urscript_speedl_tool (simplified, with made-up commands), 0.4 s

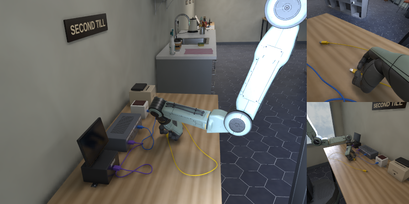R 41 659 1123, -32 84 44, 95 30 14, 0, tips 24 44 126, 24 72 130, 8 52 89, -13 49 79. Base. Camera 668, -2 38 92, 100 5 0

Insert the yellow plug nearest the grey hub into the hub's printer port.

speedl(in_tool([0.000, -0.019, 0.006, -0.33, 0.00, -0.18]), a=5)
rq_move(234)
set_thumb([-0.003, -0.005, 0.003])
set_index([0.000, 0.000, 0.000])
set_middle([0.000, 0.000, 0.000])
set_ring([0.000, 0.000, 0.000])
set_base([0.000, 0.000, 0.000])
